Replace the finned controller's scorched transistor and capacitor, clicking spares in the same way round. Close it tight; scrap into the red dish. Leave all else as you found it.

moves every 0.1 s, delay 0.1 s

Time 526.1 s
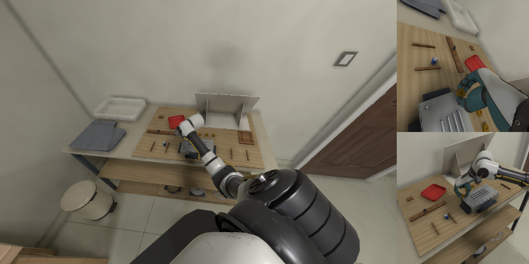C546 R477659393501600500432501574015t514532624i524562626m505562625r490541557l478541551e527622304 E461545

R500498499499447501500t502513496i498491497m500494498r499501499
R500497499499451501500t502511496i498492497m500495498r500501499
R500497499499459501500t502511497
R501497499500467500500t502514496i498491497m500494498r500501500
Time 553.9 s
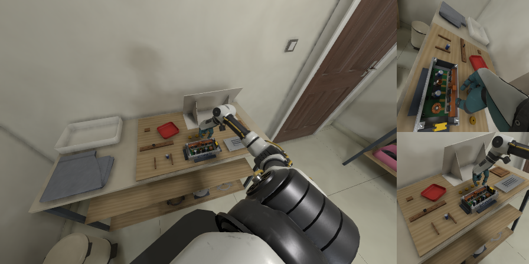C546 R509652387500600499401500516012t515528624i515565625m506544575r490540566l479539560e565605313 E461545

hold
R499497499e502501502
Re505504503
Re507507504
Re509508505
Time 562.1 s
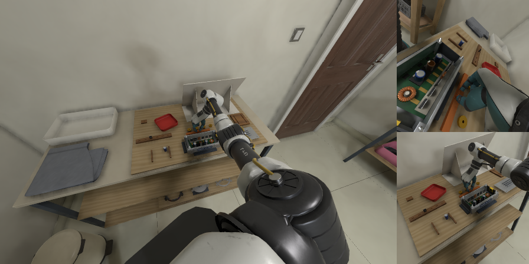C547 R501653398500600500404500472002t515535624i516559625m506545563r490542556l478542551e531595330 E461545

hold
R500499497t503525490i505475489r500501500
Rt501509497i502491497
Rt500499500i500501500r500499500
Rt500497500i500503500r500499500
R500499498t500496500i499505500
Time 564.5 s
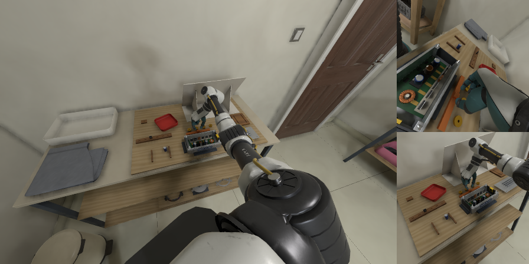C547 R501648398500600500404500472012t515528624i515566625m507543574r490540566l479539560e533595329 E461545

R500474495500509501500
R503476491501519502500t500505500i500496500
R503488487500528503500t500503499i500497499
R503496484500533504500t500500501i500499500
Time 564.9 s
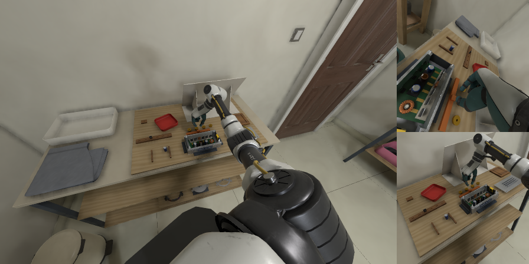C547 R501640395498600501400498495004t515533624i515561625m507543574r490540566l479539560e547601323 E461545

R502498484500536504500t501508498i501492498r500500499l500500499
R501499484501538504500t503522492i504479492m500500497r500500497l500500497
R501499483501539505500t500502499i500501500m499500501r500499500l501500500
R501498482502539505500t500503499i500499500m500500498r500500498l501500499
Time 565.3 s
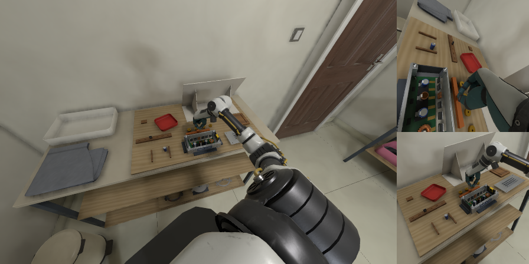C547 R502640390495600503408494538000t516542622i518552623m507543572r490540564l478539558e563605314 E461545

R501498482502539504500t499492503i498507503m500500502r500500502l500500502
R500499482503540504500t499493502
R500500483503541503500
R500500483504541502500
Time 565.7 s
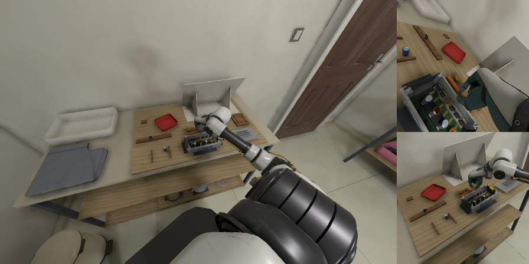C547 R502640383493599511447486584002t515535624i516560626m506543574r490540566l478539560e570613298 E461545

R500504486503536501500
R500513490502524500500
R500517495501512499500
hold
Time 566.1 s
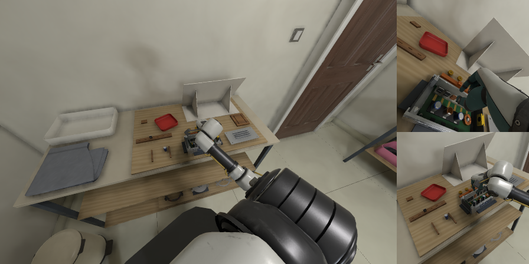C547 R503643380496598517479483596003t515534624i516560626m506543574r490540566l478539560e558624289 E461545

hold
hold
R499499499
hold
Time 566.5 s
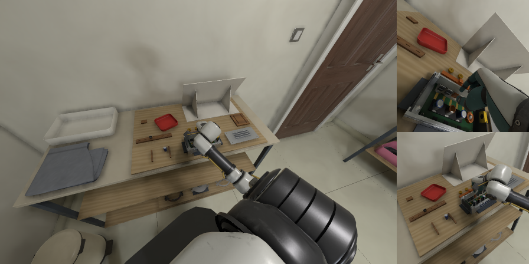C547 R503645379497598517480483596003t515534624i516560626m506543574r490540566l478539560e555626286 E461545

hold
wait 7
R499499500
R499499501
hold
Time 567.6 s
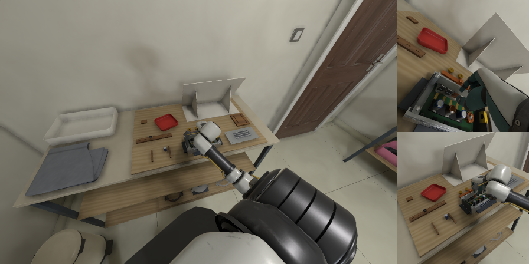C547 R503645380497598517480483597003t515534624i516560626m506543574r490540566l478539560e555626286 E461545

hold
hold
R499505500500501501500
R499511500
R499514500
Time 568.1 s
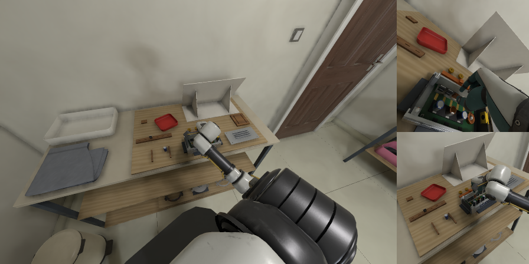C547 R502647380496598517481483597003t515534624i516560626m506543574r490540566l478539560e555626286 E461545

R499511500
R499506499
hold
R499501499499500500500
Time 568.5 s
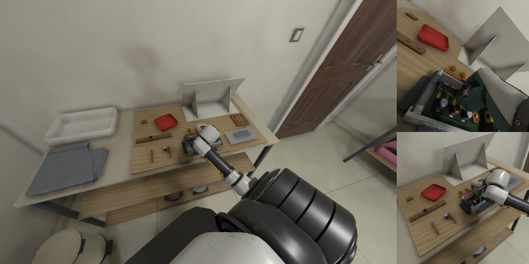C547 R502651380496598517481482597002t515534624i516559625m506543574r490540566l478539560e554627285 E461545

R499500500
hold
Ri499503500
Rt500505500i500501500
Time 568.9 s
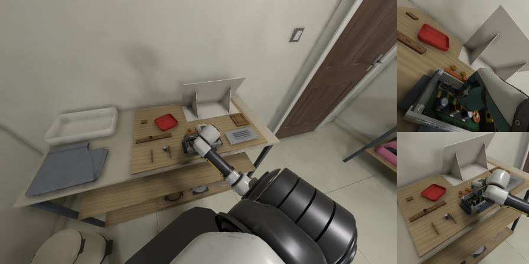C547 R502651380496599517481483597002t515534624i516558625m506543574r490540566l478539560e554627285 E461545

hold
hold
Rt500504500
Rt500504500
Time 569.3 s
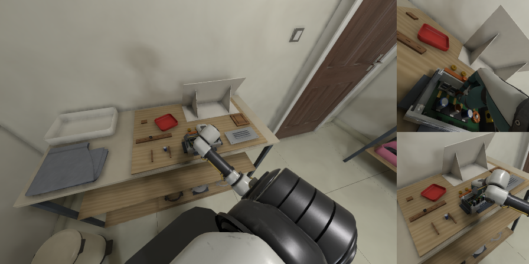C547 R502651380496599517481483597000t515539624i516558625m506543574r490540566l478539560e554627285 E461545

Rt500504500
Rt501511496i501490497m500500499r500500499l501500499
Rt503522489i504478490m500500497r500500497l501500497
Rt505531482i507468482
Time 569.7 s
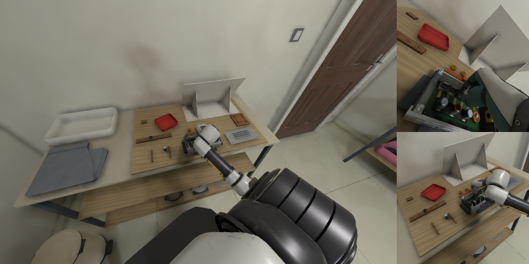C547 R502651380496599516481483597000t515542624i516557625m506543574r490540566l479539559e554627285 E461545

Rt504530483i506470483m500500497r500500497l501500497
Rt504530484i506470483m500500497r500500497l501500497
Rm500500497r500500497
Rm500500497r500500497l500500498
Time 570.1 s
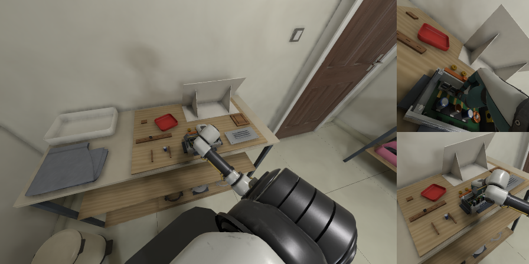C547 R502651380496599516481483597000t515543623i517556625m507543570r490540562l479539555e554627285 E461545

hold
Rm500500497r500501497l500500498
hold
R499494500m500500497l500501498
R499490500
R499484500t505530484m500501498r499501499l500501499
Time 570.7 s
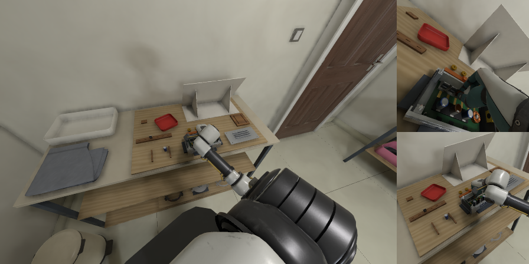C547 R502651380496599516481484597000t515542623i517556625m507544565r490541558l479540552e554627285 E461545

R499480499
R500479498
R500479499m500501499r500501499l500501499
R500485499
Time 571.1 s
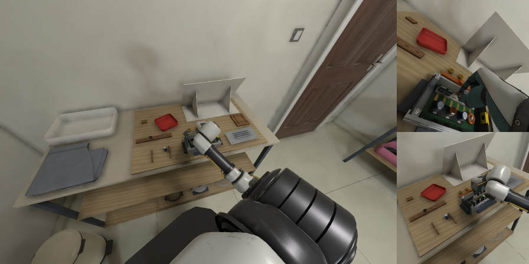C547 R502645380496599516481483597000t515543623i517556624m507545563r490541557l478541551e555626287 E461545

R500493499
hold
hold
hold
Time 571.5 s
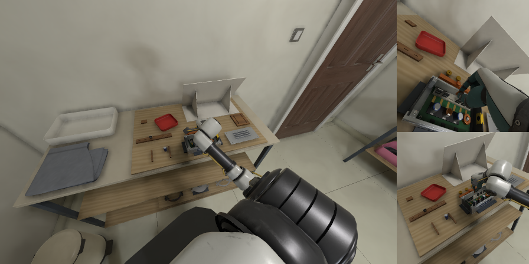C547 R502641380496599516481483597000t515543623i517556624m507546563r490542556l478542551e556625289 E461545

R491490504500498500500
R482482510500496500500
R466484519500493500500
R453493526500490499500
R444498531500488499500
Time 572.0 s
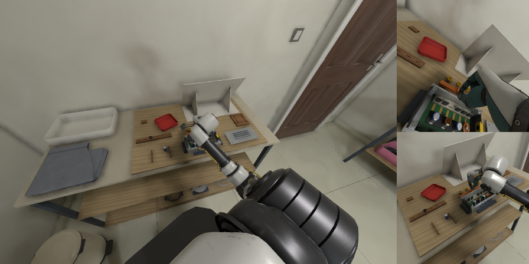C547 R493637385495599516475484595000t515543623i517556624m507546563r490542556l478542551e540626295 E461545

R443498532500488500500
R444498532500488500500
R444497532500488500500
R444497532500488500500
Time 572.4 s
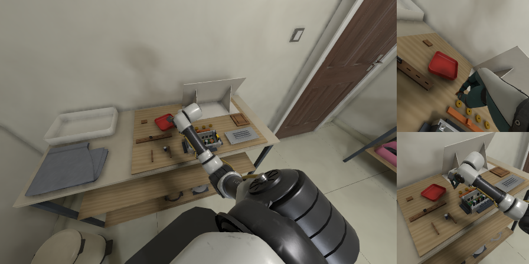C547 R474637397494599514461485591000t515543623i517556624m507546563r490542556l478542551e522622303 E461545

R445498531501488500500
R450501528501489500500
R456505525501490500500
R470511517500493501500
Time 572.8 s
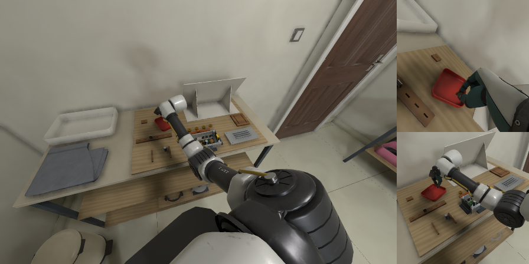C547 R453637410492599512446486583000t515543623i517556624m507546563r490542556l478542551e503608313 E461545

R485518508
R497518501
hold
R501501499501500500500
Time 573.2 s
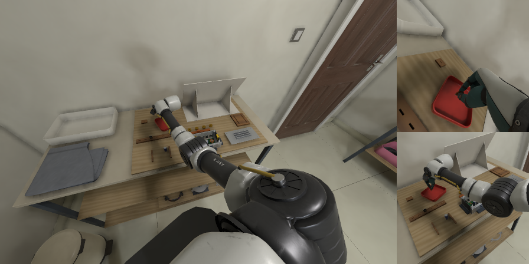C547 R444643414491599511441486579000t515543623i517556624m507546563r490542556l478542551e497600317 E461545

hold
hold
hold
hold
R500498498
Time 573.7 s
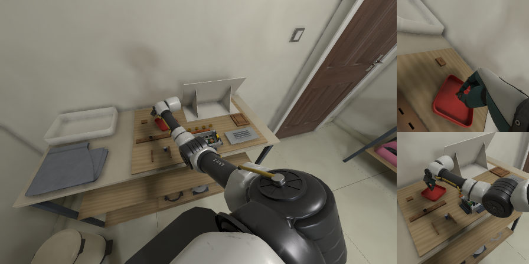C547 R444644414491599512441485579000t515543623i517556624m507546563r490542556l478542551e496600317 E461545

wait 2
R500498497
Rt506529484i506470483r500501500
hold
R500497499
hold
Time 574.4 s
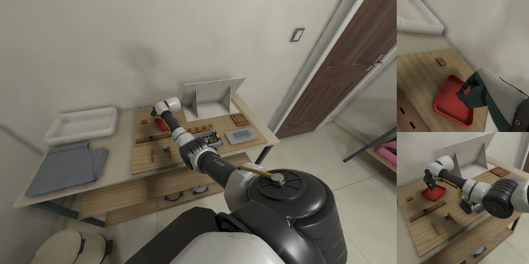C547 R444644414491599511441485579000t515543623i516556624m507546563r490543556l478542551e497600317 E461545

R500500498
R498508497
R496517496501499500500
R496519497
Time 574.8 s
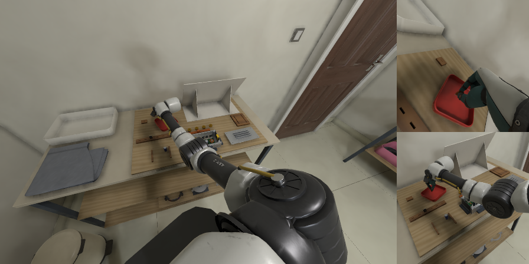C547 R444645414491599511441485579000t515543623i516556624m507546563r490543556l478542551e496600317 E461545

R499516498
R500508498
R500502498
hold
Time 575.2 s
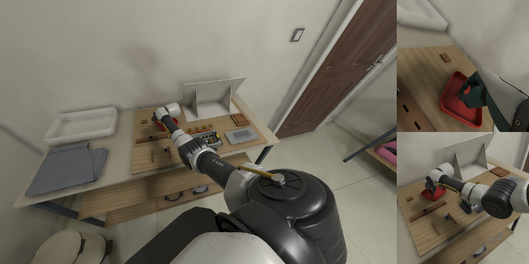C547 R443652414491599512440485579000t515543623i516556624m507546563r490543556l478542551e496600317 E461545

hold
Rt505528486i506471484
Rt503514495i503485494
Rt500499500i500501500
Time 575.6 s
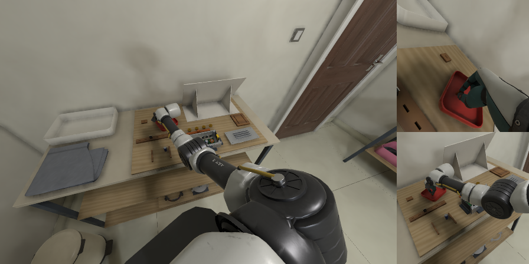C547 R443652414491599512440485579000t515542623i516556624m507546563r490543556l478542551e496600317 E461545

Rt500498500i499502500
Rt500496500i499504500
Rt500490500i499508500m500499503r500499502l500499502
Rt500489500i499509500m500499504r500497504l500499503
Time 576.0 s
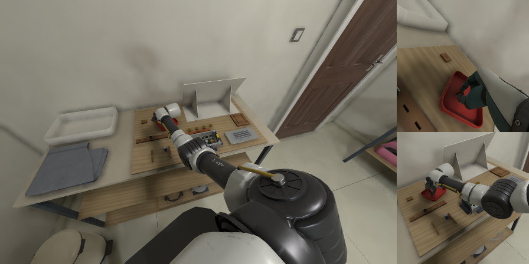C547 R443652414491599512440485579000t515538624i516559625m507545563r490543556l478542551e495600317 E461545

Ri499504500m500499507r500498506l501498506
Rm500500504r500499503l500500504
R501493498i500499501r500500502l500500502
R501485498t500500501m499500502r500500502l500500502
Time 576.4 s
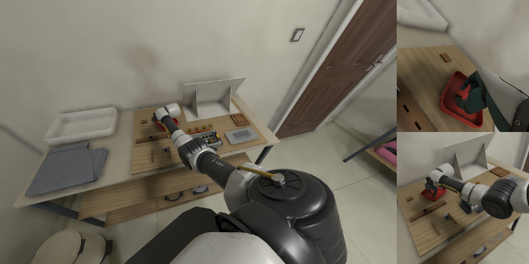C547 R443652413491599512440485579011t515529624i515566625m507544569r490540562l478540556e496600317 E461545

R500480499
R500480499m500500502r500500502
R500485499m500500502r500500502l501500501
R500492498m500500502r500500502
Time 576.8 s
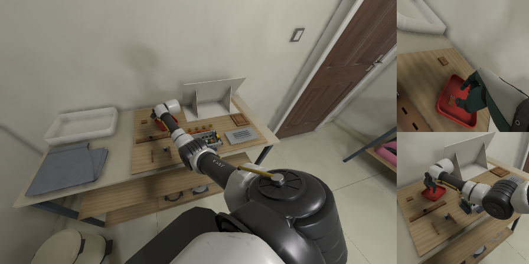C547 R443646414491599512440484579011t515529625i515566626m506544571r490540564l478540558e496601317 E461545

Rm500500502r500500502l500500501
Rm500500502
Rl500499501
R499495498500501500500t500501500i500498500
R497486494499502499500
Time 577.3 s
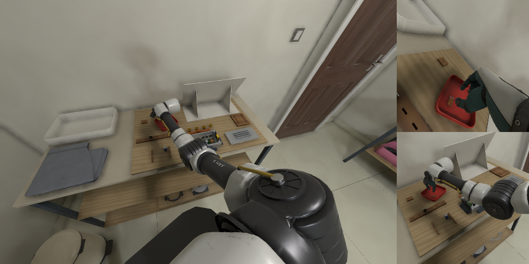C547 R443645413491599512440485579011t515529625i515565626m506544574r490540566l478539559e496601316 E461545

R493479487499505499500
R485481473497512498500
R477490460496518497500
R471495452495521497500
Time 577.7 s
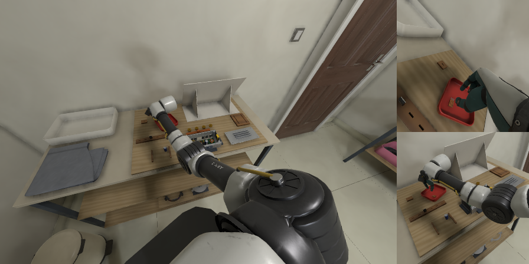C547 R441640409493599511447487584009t515530625i515564626m506544574r490540566l478539560e493603313 E461545

R470498450494522497500
R474504455494521497500
R480511464495517498500
R488518478497510499500
